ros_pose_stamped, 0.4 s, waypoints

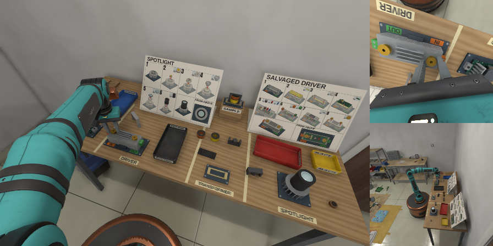R 375 371 76, 0 -1 -100, -73 68 0, 30. Base. Camera 158 -193 674, 56 40 -73, 60 -80 2
pose: {position: {x: 0.3749, y: 0.3713, z: 0.0763}, orientation: {x: 0.401, y: -0.916, z: 0.003, w: 0.001}}
gripper: {position: 0.0302}
base: {forward: 0.0000, left: 0.0000, turn_left: 0.000}

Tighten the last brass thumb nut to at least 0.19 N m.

pose: {position: {x: 0.3750, y: 0.3716, z: 0.0760}, orientation: {x: 0.786, y: -0.618, z: -0.001, w: 0.000}}
base: {forward: 0.0000, left: 0.0001, turn_left: 0.000}
